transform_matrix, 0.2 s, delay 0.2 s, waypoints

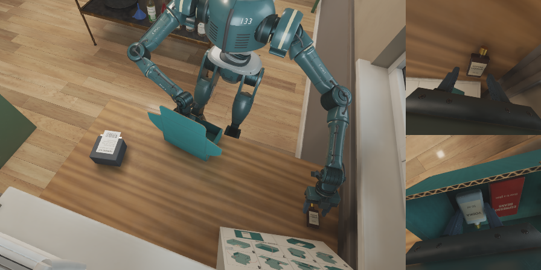R 434 -69 759, 21 -1 -98, 4 100 0, 47. L 537 608 796, 34 21 -92, -26 96 12, 63. Base. Camera 926 245 1722, -47 -19 -86, -44 90 4
right matrix: -0.977 0.038 0.208 0.434 0.037 0.999 -0.007 -0.069 -0.209 0.001 -0.978 0.759; gripper: 0.047
left matrix: -0.902 -0.264 0.343 0.537 -0.202 0.958 0.206 0.608 -0.382 0.117 -0.917 0.796; gripper: 0.063
base: 0.000 0.000 0.000

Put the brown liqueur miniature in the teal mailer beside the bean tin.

right matrix: -0.978 0.035 0.206 0.434 0.035 0.999 -0.003 -0.070 -0.206 0.004 -0.979 0.755; gripper: 0.037
left matrix: -0.902 -0.264 0.342 0.539 -0.202 0.958 0.206 0.621 -0.382 0.116 -0.917 0.765; gripper: 0.079
base: 0.000 0.000 -0.001
